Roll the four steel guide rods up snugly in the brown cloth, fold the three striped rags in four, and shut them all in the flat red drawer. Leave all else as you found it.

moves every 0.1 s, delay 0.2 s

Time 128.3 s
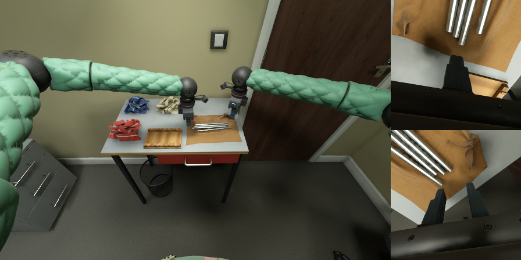C547 R547641401500600500542500591035e647573325 L488650393500600500507500400000e377555348 E500546

R500498495500485500497 L499506499
R499499495500485499500 L499506499
R499499495500484499500 L500506499
R499498495500485500500e497498503 L500505499
R499498495500486500500 L500505499
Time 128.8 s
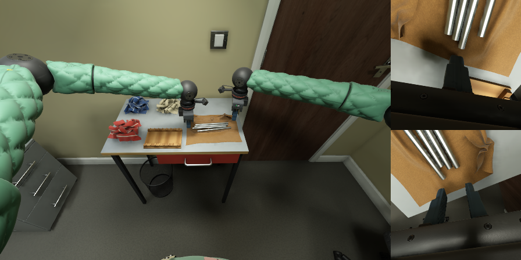C547 R547641399500600500514500599032e648573324 L488653394500600500507500400000e377557348 E500546

R499498497500490500500 L502503499
R499498498 L504500499
L505498499e511502505
L506498499
L506498500
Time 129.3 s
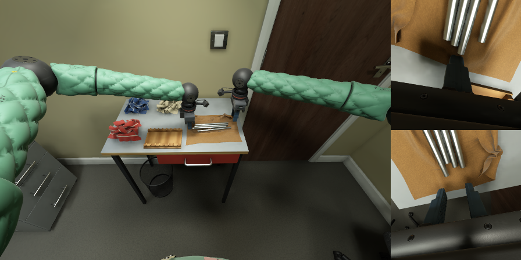C547 R547641398500600500500500600032e649572324 L490655394500600500507500400000e379558349 E500546

L505499500
L505499499
L505497499
L501487499
L496476499
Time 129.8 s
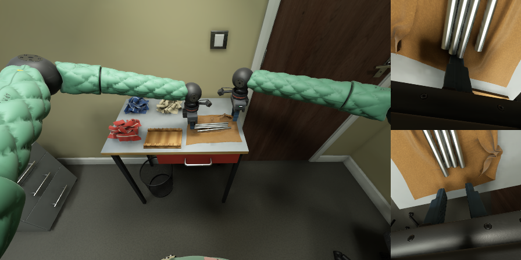C547 R547641398500600500500500600032e648571324 L493655394500600500507500400000e382558351 E500546

L494480499
hold
L499498499
hold
R498499499500500500494 L498498499500500500510
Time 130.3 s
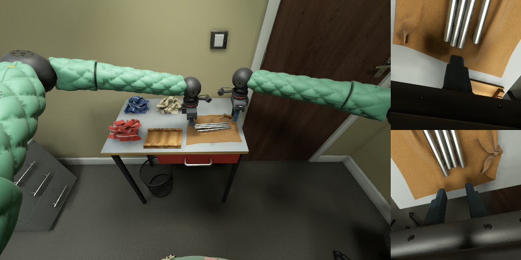C547 R547641398500600500500500600032e649572324 L492649394500600500507500400000e380555350 E500546

R487501495500497500500 L491493493e496497499
R475503491500495500489 L483487486500500500520
R468504489500494500500 L479483483
R467505489500494500495 L478483482500500500510
R469505489501494500500 L480484483
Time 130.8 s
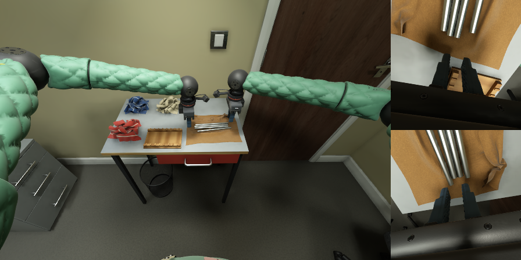C547 R538643395500600500494500600021e644573328 L486645389500600500507500400020e373552347 E500546

R469505489500494500500e478506516 L481484484
R476507492500496500500 L487489489
R483508496
R488510497 L500499498500500500500
R489509498
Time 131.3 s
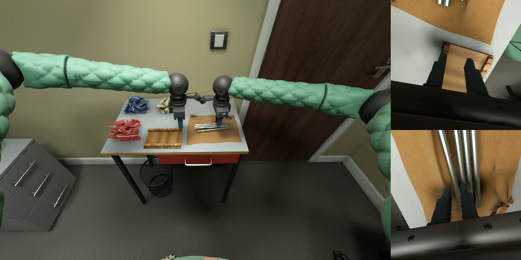C547 R525647392500600500486500599016e637576334 L479639383500600500507500400030e366549342 E500546

R493505498
hold
R500498499500499500500
hold
R500499499
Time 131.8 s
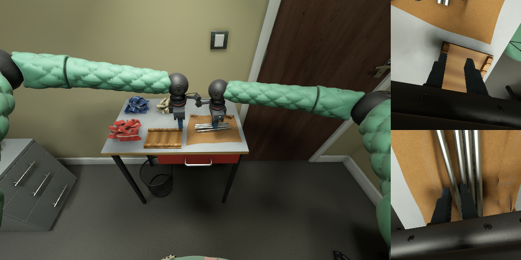C547 R522650391500600500486500599016e634578335 L479639383500600500507500400030e365549342 E500546

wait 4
R501499499
hold
hold
hold
R499500498
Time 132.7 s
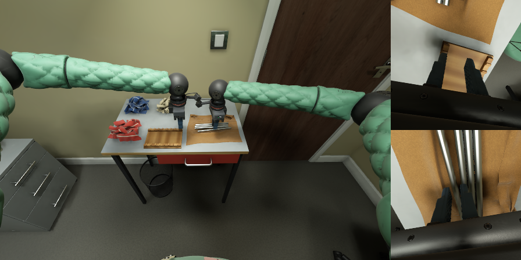C547 R522650391500600500485500599016e634578335 L479639383500600500507500400030e365549342 E500546

R499502497
R499504497500501500500
R500504497
hold
hold
hold
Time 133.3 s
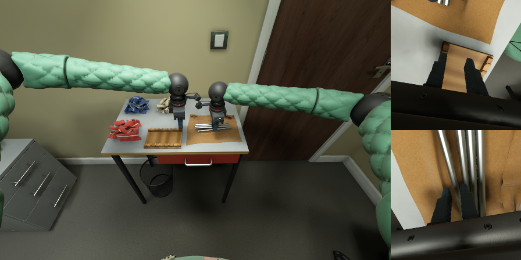C547 R522652390500600500486500599016e634579334 L479639383500600500507500400030e365549342 E500546

R499499499
R499500499
R500501499
R500502499501499500500
R500502498
R500502498
R500503498
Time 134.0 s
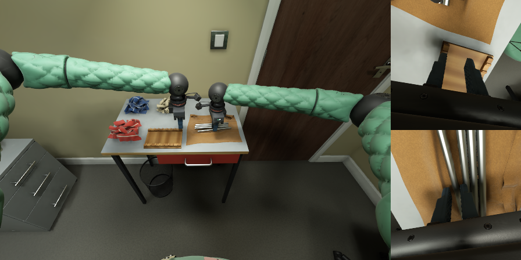C547 R522653390500600501486499599016e634580334 L479639383500600500507500400030e365549342 E500546

R500499499
hold
hold
hold
hold
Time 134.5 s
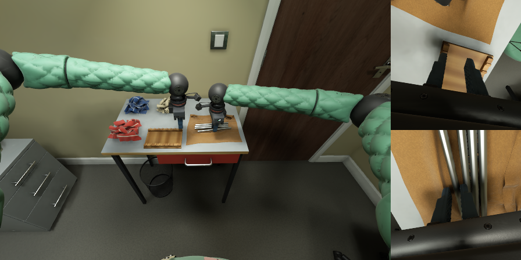C547 R522653390500600501485499599016e634580334 L479639383500600500507500400030e365549342 E500546

hold
hold
hold
hold
hold
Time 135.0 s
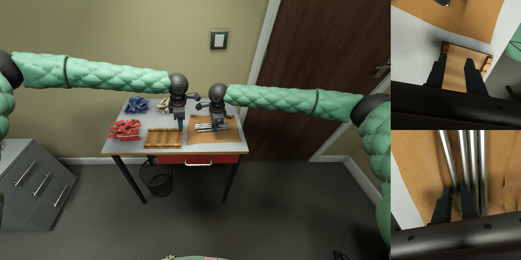C547 R522653390500600501485499599016e634580334 L479639383500600500507500400030e365549342 E500546

hold
hold
hold
hold
hold
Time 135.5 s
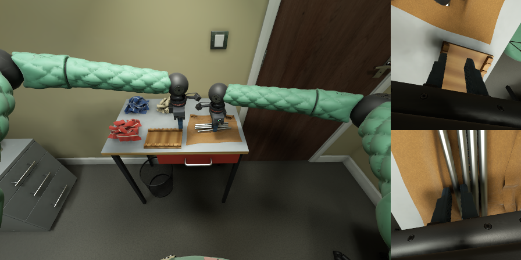C547 R522653390500600501486499599016e634580334 L479639383500600500507500400030e365549342 E500546

R500499498
R500499497
R500499496
R500499496
R500499496
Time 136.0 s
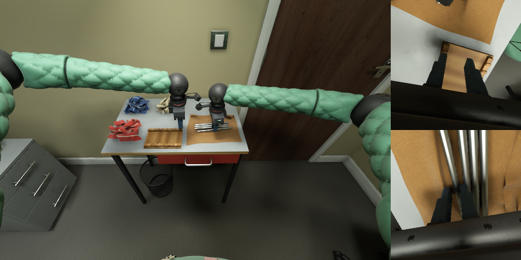C547 R522653389500600501485499599016e634580334 L479639383500600500507500400030e365549342 E500546

R501498496
R501499496499501500500
R500499496
R500499496
R500499496
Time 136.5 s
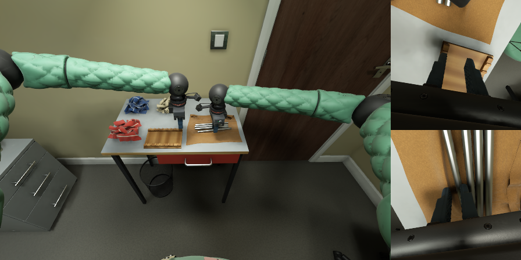C547 R522653388500600500486500599016e635580334 L479639383500600500507500400030e365549342 E500546

R500496497
R499493499
hold
R499496499
hold
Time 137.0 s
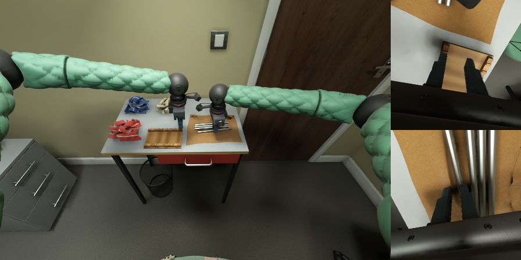C547 R522652387500600500486500599016e635580333 L479639383500600500507500400030e365549342 E500546

hold
R500499499
hold
hold
R499499501
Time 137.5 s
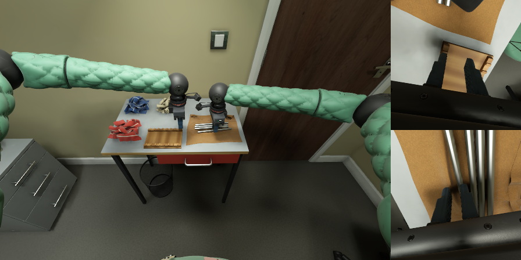C547 R522652387500600500486500599016e635579333 L479639383500600500507500400030e365549342 E500546

R499500502
R499500503
R499500503
R499499502
hold
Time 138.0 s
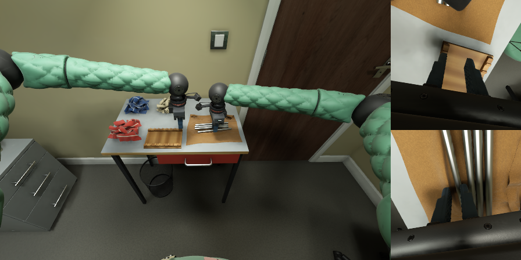C547 R522652388500600500486500599016e635580334 L479639383500600500507500400030e365549342 E500546

hold
hold
R500499499
R500501499
R500503499
R500503499
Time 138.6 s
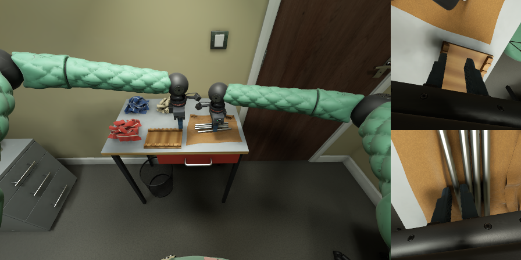C547 R522653389500600500486500599016e634580334 L479639383500600500507500400030e365549342 E500546

R500503499
R500503499501500500500
R500503499
R500503499
R500502499
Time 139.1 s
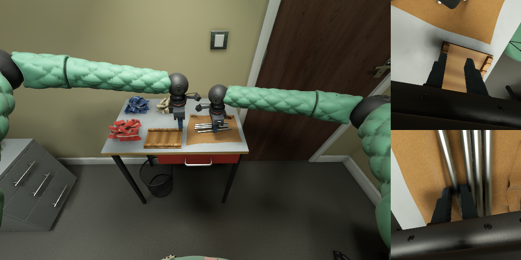C547 R522655389500600500486500599016e634581334 L479639383500600500507500400030e365549342 E500546

hold
hold
hold
R500499498500500500484
hold
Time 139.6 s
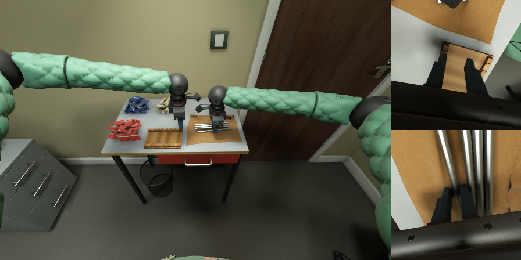C547 R522656389500600500486500599016e634582334 L479639383500600500507500400030e365549342 E500546

hold
hold
hold
hold
R499494500
R498489500
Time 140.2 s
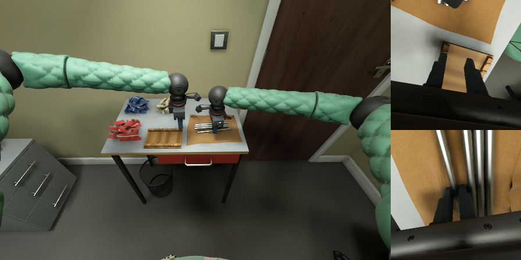C547 R522656389500600500486500599011e634582334 L479639383500600500507500400030e365549342 E500546

R498487501
R498487502
R498490512500501500500
R497495521500502499500e484499511
R495497526500503499500e482499512
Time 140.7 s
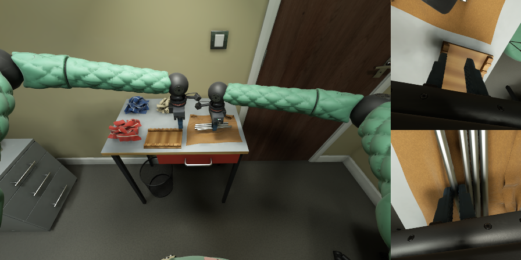C547 R521651391500600500487500599011e633580335 L479639383500600500507500400030e365549342 E500546

R495497527500503500500e481500512
R496498526500503500500e482502511
R496498524501503500500e483502510
R498502515
R499506506
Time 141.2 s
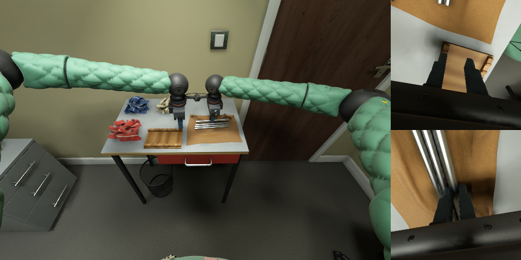C547 R519651405500600500492500600011e626578340 L479639383500600500507500400030e365549341 E500546

R500509501
R500508501
R500505499
R500500497
R500498496
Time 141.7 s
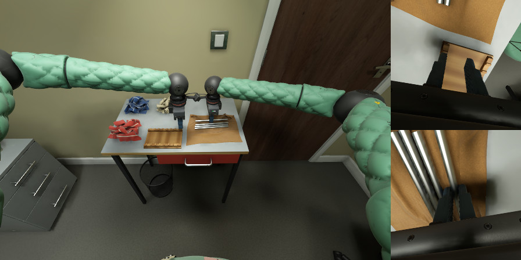C547 R519656407500600500493500600011e624581340 L479639383500600500507500400030e365549342 E500546

R500498495
R500498495
R500498496
R500498496
R500498496
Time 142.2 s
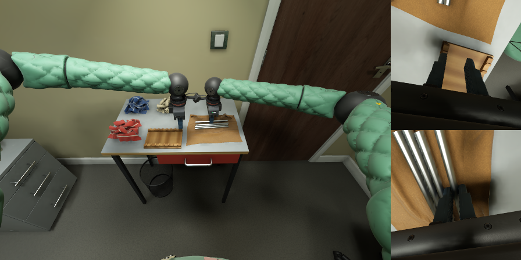C547 R519656406500600500493500600011e625581340 L479639383500600500507500400030e365549342 E500546

R500498496
R500498495
R500498495
R500498496
R500498496
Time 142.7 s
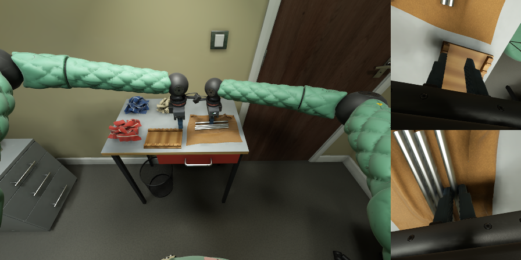C547 R519656404500600500493500600011e626581339 L479639383500600500507500400030e365549342 E500546

R500498496
R500498496500501500500
R500498496
R500498496
R500498496
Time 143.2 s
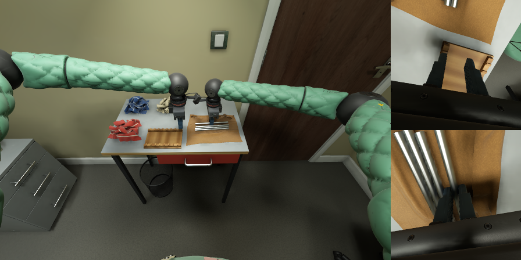C547 R519656402500600500494500600011e627581339 L479639383500600500507500400030e365549342 E500546

R500498496
R500498495
R500498495
R500498496
R500498496
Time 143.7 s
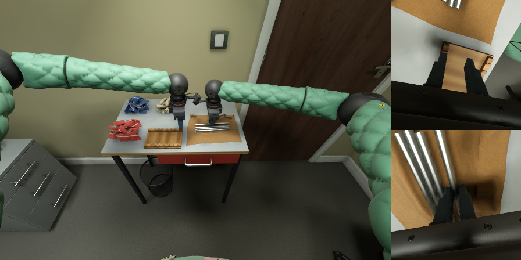C547 R519656400500600500494500600011e628581338 L479639383500600500507500400030e365549342 E500546

R500499496
R500499497
R500498498
R500498498
R500498497
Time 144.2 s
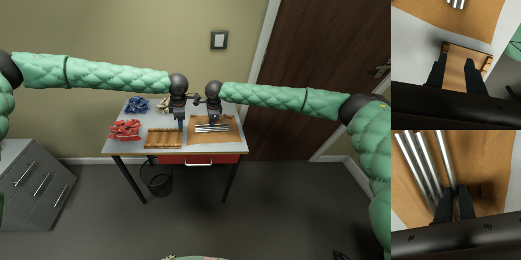C547 R519656399500600500494500600011e628582338 L479639383500600500507500400030e365549342 E500546

hold
hold
R499498498
R499497498
R500493498
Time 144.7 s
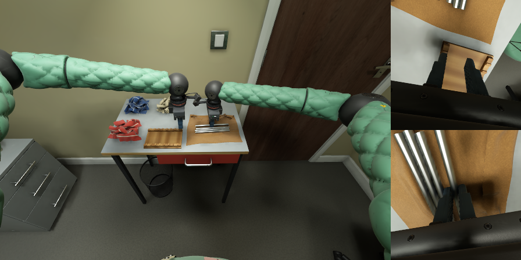C547 R519656399500600500494500600011e628582338 L479639383500600500507500400030e365549342 E500546

R500489499
R500487499
R500488499
R500492499
hold
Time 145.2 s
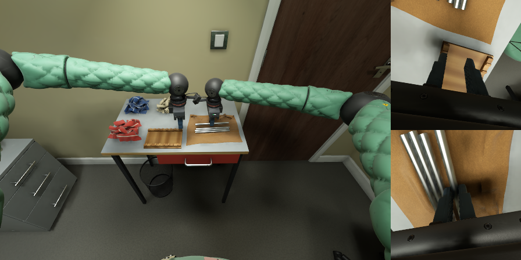C547 R519652399500600500494500600011e629580338 L479639383500600500507500400030e365549342 E500546

hold
R500499493
R500498486e501501499
R501498483e501501499
R500497483e501502499
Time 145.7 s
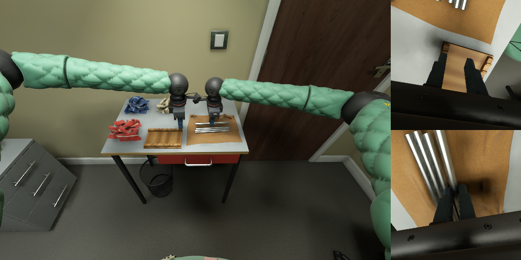C547 R519651396500600500494500600011e630580337 L479639383500600500507500400030e365549342 E500546

R501498483e502504498
R501498485499500500500e502504498
R500499490e499503500
hold
hold
